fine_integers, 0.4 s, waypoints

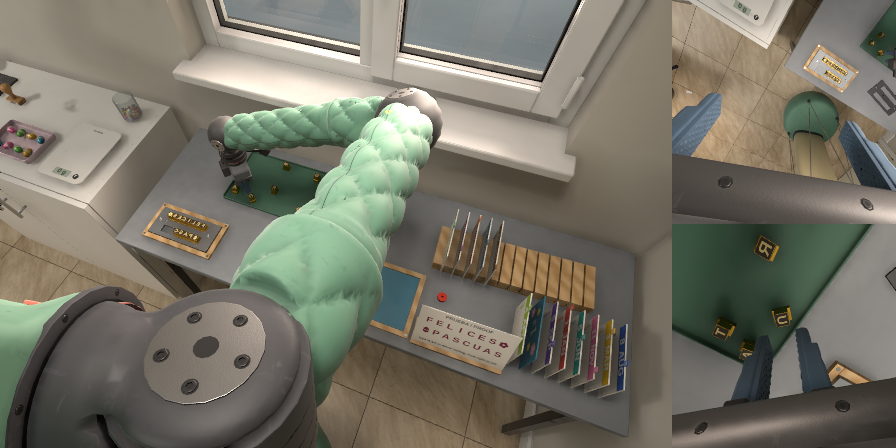R 732 13 845, 0 0 -100, -89 -46 1, 23. L 678 425 1416, 0 0 -100, 0 -100 0, 110. Base. Camera 46 -337 1783, 51 7 -85, 7 -100 -4
73236,1303,84452,26779,-16302,-22,2305,67780,42451,141589,31409,1,-29,11000,0,0,0

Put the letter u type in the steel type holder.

73579,745,78839,26603,-16594,-7,2305,67800,42545,141546,31411,4,-18,11000,-4,-6,-4
